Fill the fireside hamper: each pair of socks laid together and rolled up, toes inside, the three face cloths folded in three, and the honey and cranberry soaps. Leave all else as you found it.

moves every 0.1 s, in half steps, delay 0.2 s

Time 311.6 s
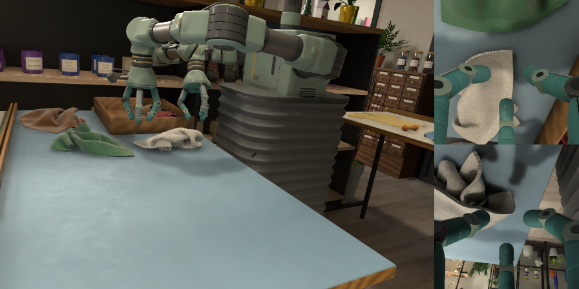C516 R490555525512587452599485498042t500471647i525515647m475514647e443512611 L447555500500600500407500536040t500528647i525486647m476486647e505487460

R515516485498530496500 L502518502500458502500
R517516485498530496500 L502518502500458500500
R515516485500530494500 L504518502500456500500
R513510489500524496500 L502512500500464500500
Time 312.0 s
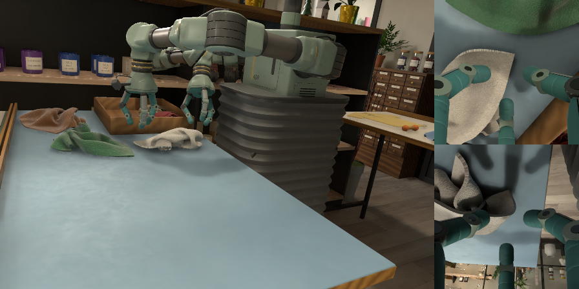C516 R492558523505587450596483479042t500471647i525515647m475514647e443516604 L447559501500600500400500510040t500528647i525486647m476486647e504490460

R509506493500514498500
L502500500
hold
hold
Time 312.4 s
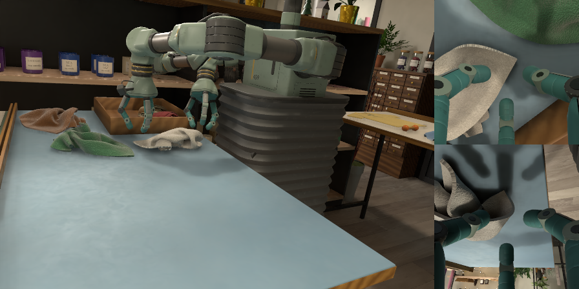C516 R493560521500586450592480467042t500471647i525515647m475514647e444520599 L447561501500600500400500491040t500528647i525486647m476486647e504493460

hold
hold
hold
R502498502 L504496498
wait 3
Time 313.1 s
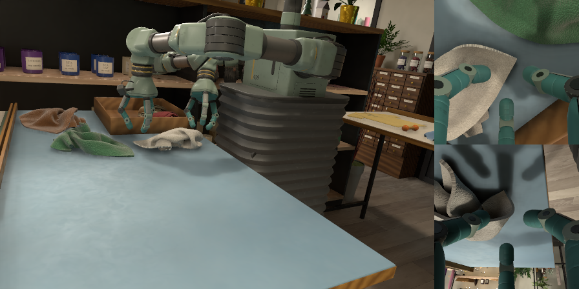C516 R493560521500586450592480467042t500471647i525515647m475514647e444520598 L447561501500600500400500491040t500528647i525486647m476486647e504493460

R502506494e502502498 L502506500
R503516490e502508498 L502514502500498500500
R505522486 L504520502
R505522488 L504520502
R503520486 L504520500
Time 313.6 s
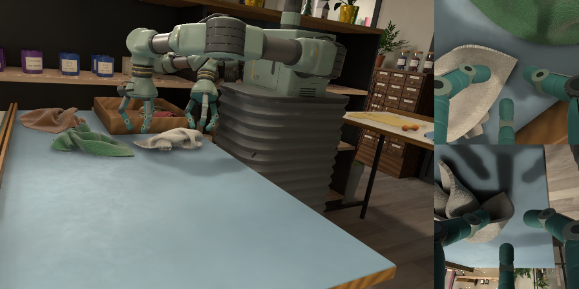C516 R493561520500586450592480467042t500471647i525515647m475514647e444520598 L447563501500600500400500491040t500528647i525486647m476486647e504493460

R503520486 L502520500
R503522486 L502520500
R503522488502500500500 L502518500
R503514492 L502512500
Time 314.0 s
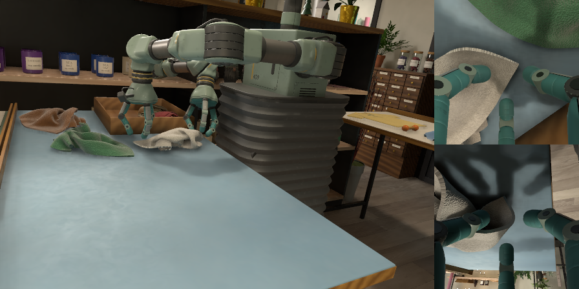C516 R493566518501586450592480467042t500471647i525515647m475514647e445523597 L447567501500600500401500490040t500528647i525486647m476486647e504496460

hold
hold
hold
R502500500t500503500i497498500m502499500
